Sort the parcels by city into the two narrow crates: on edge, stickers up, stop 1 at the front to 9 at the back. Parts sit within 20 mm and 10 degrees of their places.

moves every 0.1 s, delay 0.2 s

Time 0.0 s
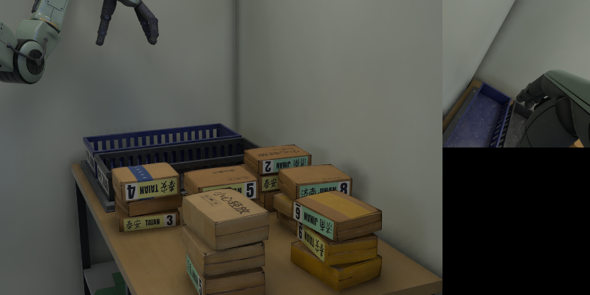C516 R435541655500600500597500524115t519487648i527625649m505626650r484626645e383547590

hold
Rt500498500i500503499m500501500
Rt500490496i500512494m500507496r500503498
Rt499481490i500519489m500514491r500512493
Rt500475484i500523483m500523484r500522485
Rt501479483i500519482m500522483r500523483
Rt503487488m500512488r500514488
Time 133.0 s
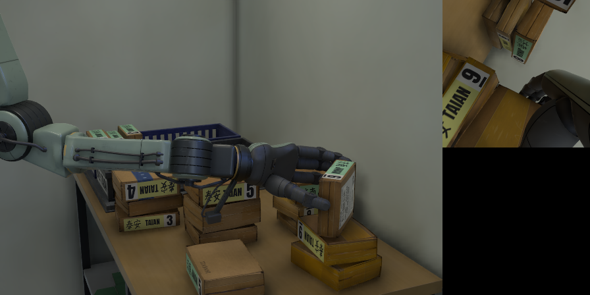C516 R548595501590523462539502592115t521483644i527634643m506632646r484632642e404570520

Rt498497498i500503498m500503498r500503498
Rt498493496i500508494m500508494r500508495
Rt499487493i500511492m500510493r500511492
R500500500t501490495i500508494
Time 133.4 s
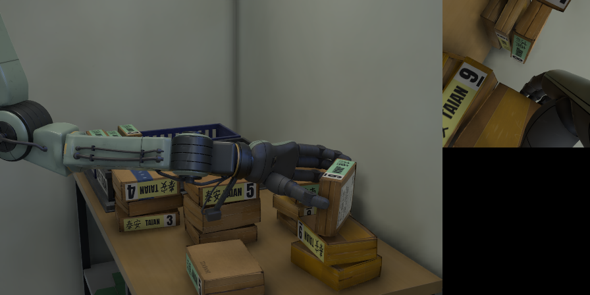C516 R548594501590523462539503592115t519479642i527638641m506636643r484635640e404570520

Rt500494497i500503498
Rt500497498i500499501r500502499
R500499500501500502500i500498502
R499497501503500506500t500498499
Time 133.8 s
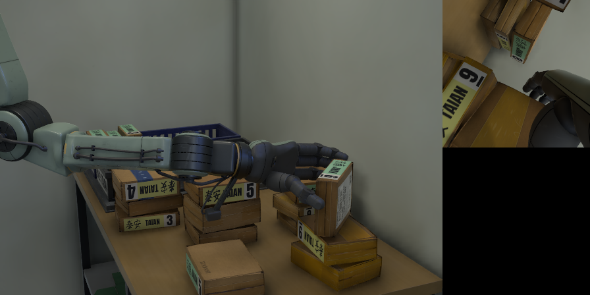C516 R548594501589523462539503592115t520470637i527645635m506643638r483644633e404570520

R498494501506500511500
R498491501507501515500
R499490500508501517500
R500490500509501518500
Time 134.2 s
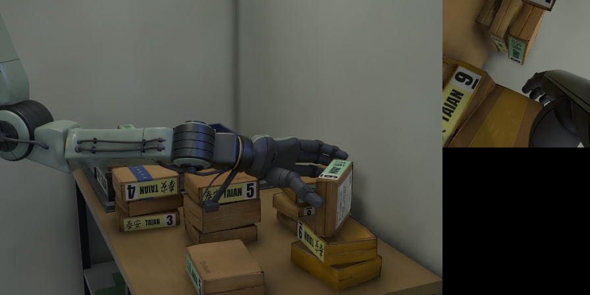C516 R547592501585539463539502592115t520469637i527643637m506644638r483645633e407569519

R502489499512501523500
R504488498514501527500
R506489496513501528500
R507492496513501527500
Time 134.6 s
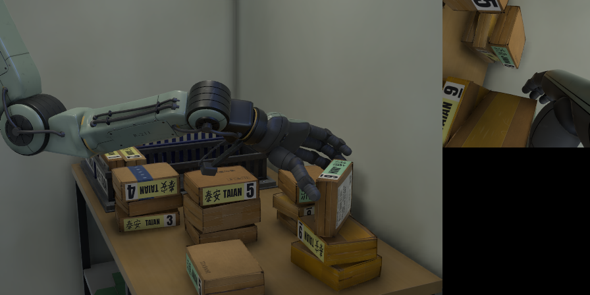C516 R547589501565570471540501592115t520469637i527643637m506644638r483645633e420562514

R508493497512500523500
R507496497510500520500
R505498497509501518500
R505499497508501515500
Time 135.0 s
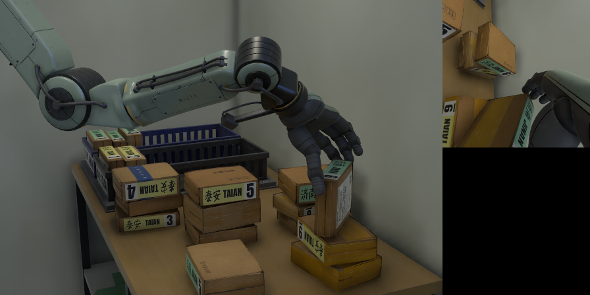C516 R548588500539591483540500592115t520469637i527643637m506644638r483645633e440547507

R504499498507500512500
R502499499504500508500
R500499500502500504500
hold
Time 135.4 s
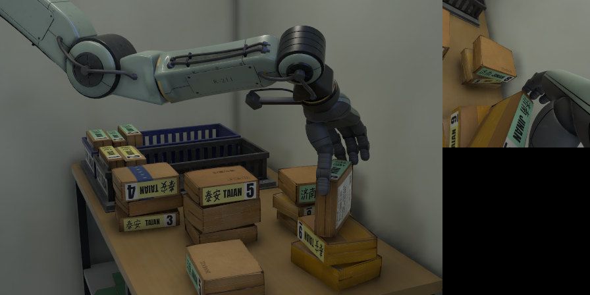C516 R549588500518598493540499591115t520469637i527643637m506644638r483645633e451534502

hold
hold
R499501501
R498500501500500499500
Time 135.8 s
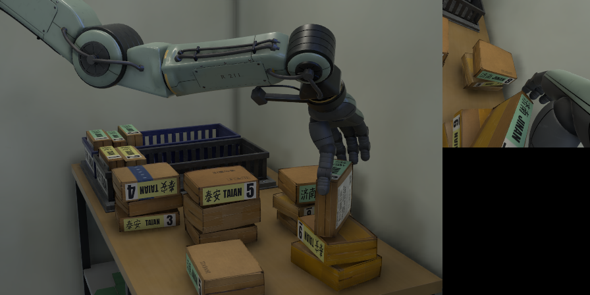C516 R549587500516599494540499591115t520469637i527643637m506644638r483645633e451533502

R498500502
R498500502
hold
hold
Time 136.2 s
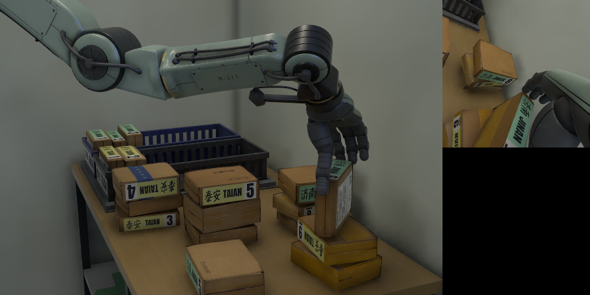C516 R548588500516598494540499591115t520469637i527643637m506644638r483645633e450535502

Rt500502501i500499501m500498501r500498501
Rt500505503i500496504m500495504r500495504
hold
Ri500494504m500495504r500496504
Ri500493505m500495504r500495504
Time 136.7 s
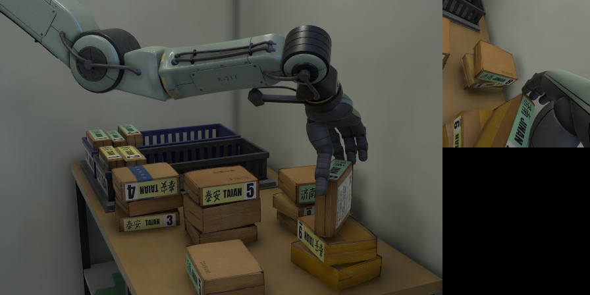C516 R548588500516598494540499591115t520472639i527641639m506640641r483641636e450535502

Ri500494504m500494504r500495504
Rt500502501i500498501m500494503r500494504
Rt500503502i500500499m500494503r500494503
Rt500504503m500495503r500493503
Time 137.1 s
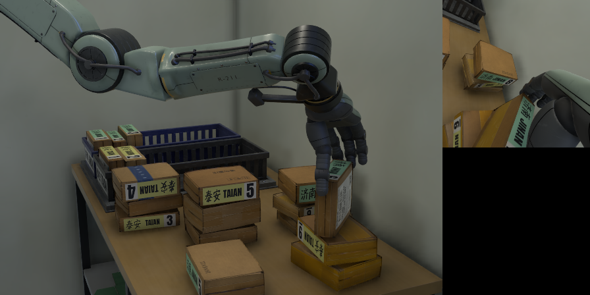C516 R548587501516598494540499591115t520475640i527635644m506633646r484635641e450535502

Rt500503502m500498501r500494503
Rt500505502m500501499r500495502
R499500500t500503501i500498501m500497501r500499501
Rt500508502i500495502m500494501
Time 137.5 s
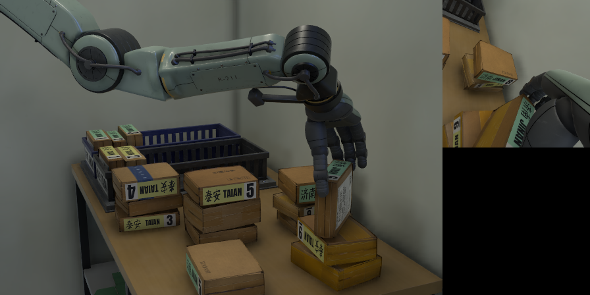C516 R548588500516598494540499591115t520479643i527636643m506631648r484627645e450535502

Rt500512503i500492503m500491502
Rt500513503i500492503
Ri500492503m500490502r500499500
Ri500492503m500489502
Rt499509502
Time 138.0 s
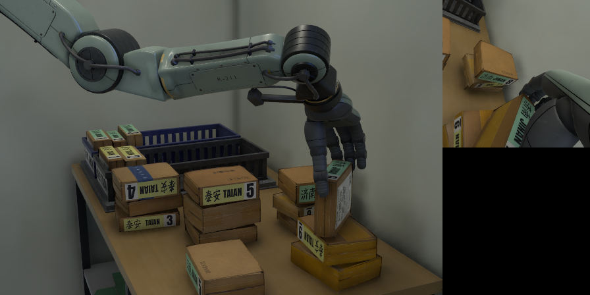C516 R548587500516598494540499591115t520484645i527633644m505631648r484627645e450535502

hold
R500499500
R500493500
R500485501
R497471505500501499500
R493461511500503499500
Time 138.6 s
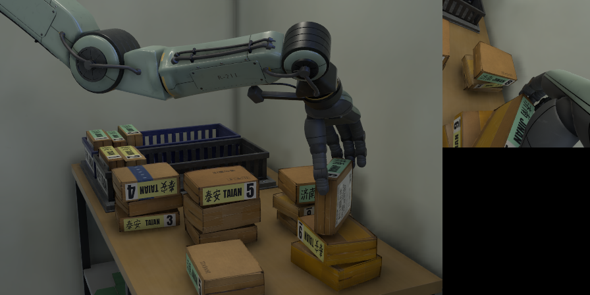C516 R548583501516598494541499591115t521485645i527633644m505631648r484626645e450535502

R488465520500506500500t497508501m500488502
R484475526500508501500
R483482529500508501500
R481487534500510500500
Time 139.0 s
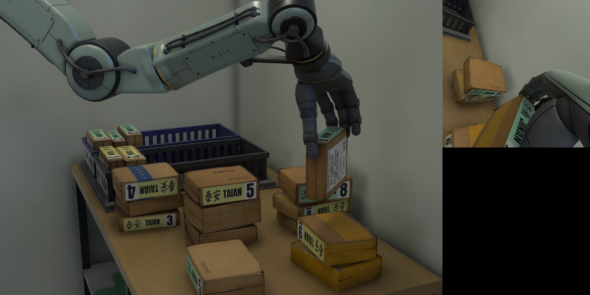C516 R542569510516598492549499587115t520485645i527633644m505631648r484626645e446542507

R476494541501512500500
R472498546501513500500
R469499551500514501500
R467500555500515501500
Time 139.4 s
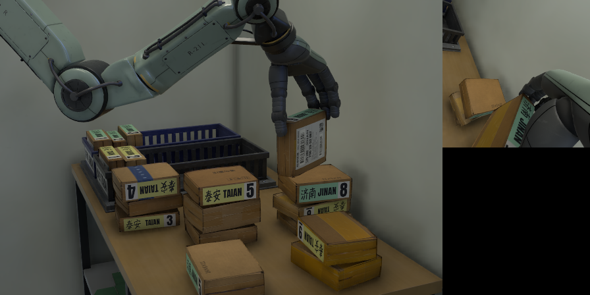C516 R532567525515598490563498578115t520485645i527633644m505631648r484626645e435553518

R467500556500516500500
R467500556500516500500t497506501i500491503m500487502
R466500556501516501500
R467502555501516501500
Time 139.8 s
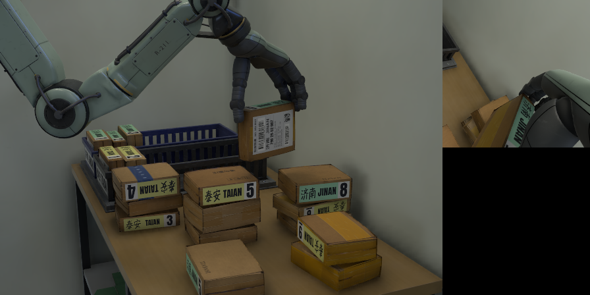C516 R515567552512598486582499557115t520485645i527633644m505631648r484626645e421563532

R469508552500515500500
R474518544500513500500
R482531529500508500500
R491542515501504501500
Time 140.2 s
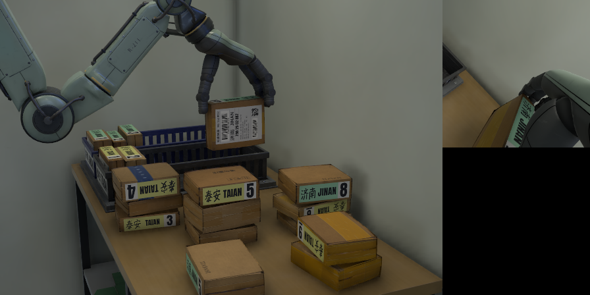C516 R501572573509598484592498538115t519484645i527632644m505630648r484626645e409568542

R497548505
R500549501
R500549500
R500546500
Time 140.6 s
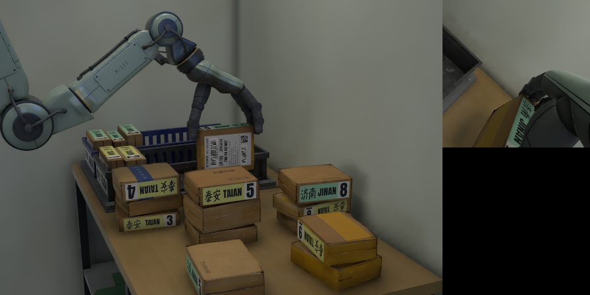C516 R500591575507598484593499536115t519484645i527632644m505630648r484626645e398571539

R500539499
R500530499
R500518499
R501507499
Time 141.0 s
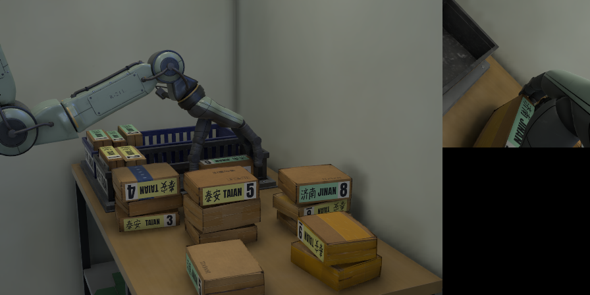C516 R500609575507598484593499536115t519484645i527632644m505630648r484626645e393573537

R500502500
hold
hold
Rt500506501i500493503m501488502
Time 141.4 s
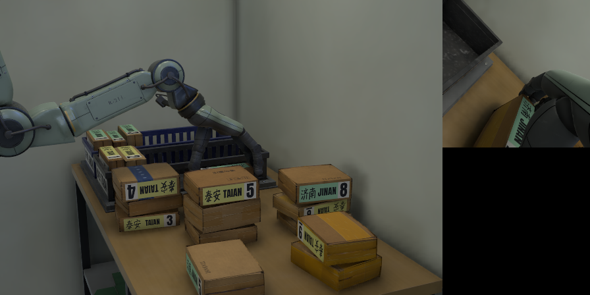C516 R500610575507598484593499536115t519484645i527633644m505630648r484626645e392573537

R501501500t500503500i500497501m500495501
R501500500t499500500i500500499m500501500
Rt499500500r500501500
R501499500t499500499i500501499m500501499
R501498500t500499499i500501500m500500499r500502499
Rt500498498i500502499m500501498r500503499
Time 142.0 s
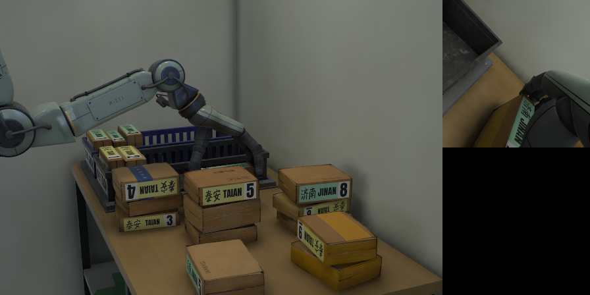C516 R500610575507598484593499536115t519482644i527634643m505633648r484627645e392573537

Rt500493497i500506496m500505496r500507496
Rt501489494i500510493m500510492r500507495
Rt500492496i500508495m500508494r500512492
Ri500503498r500508494
